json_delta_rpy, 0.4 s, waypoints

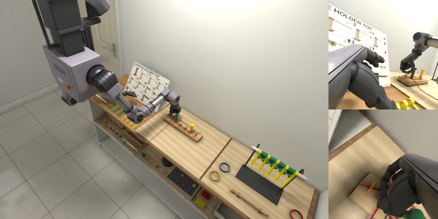R 517 -357 868, -34 -4 -94, 93 12 -34, 0, tips 16 38 109, 21 50 110, 5 44 65, -12 42 57, -28 39 52. L 378 -14 897, 3 -93 -36, -86 16 -48, 96, tips 15 12 123, 26 -105 124, 5 -106 125, -16 -106 122, -40 -102 103. Base. Camera -446 -991 2012, 58 43 -69, 65 -76 7

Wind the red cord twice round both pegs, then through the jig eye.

{"right": {"position": {"x": -2.7, "y": 8.0, "z": -3.7}, "rotation": {"roll": 0.2, "pitch": -0.2, "yaw": 0.5}, "thumb": {"thumb_x": 0.9, "thumb_y": 4.0, "thumb_z": -2.0}, "index": {"index_x": 0.0, "index_y": -4.6, "index_z": -2.9}, "middle": {"middle_x": 0.0, "middle_y": 0.1, "middle_z": 0.0}, "ring": {"ring_x": 0.3, "ring_y": -1.1, "ring_z": 0.9}, "little": {"little_x": 0.4, "little_y": -0.7, "little_z": 0.7}}, "left": {"thumb": {"thumb_x": -0.1, "thumb_y": 0.0, "thumb_z": 0.0}}, "base": {"forward": 0.1, "left": -0.8, "turn_left": 0.0}}
